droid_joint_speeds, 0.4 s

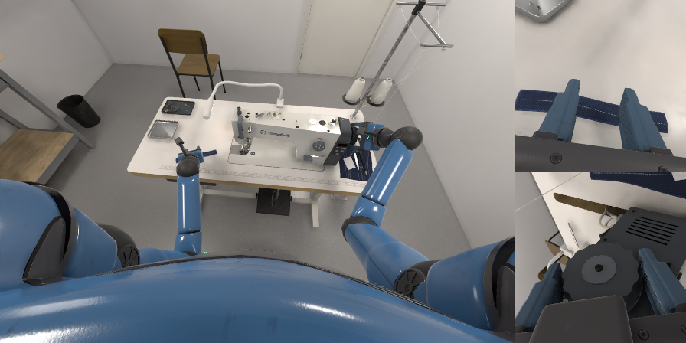R joints 25 24 98 33 -89 68, 649 -341 158, 64 31 -70, -74 0 -67, 81. L joints 13 -4 109 -10 -51 -168, 574 357 61, 77 31 -56, 38 -92 0, 43. Torso joints 595. Camera 97 7 744, 50 5 -86, 10 -99 0

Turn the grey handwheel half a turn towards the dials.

[0.14, -0.54, 0.01, 0.99, 1.30, -1.18, 0.26, 0.01, 0.00, -0.01, 0.01, 0.00, -0.01, 0.54, 0.000]
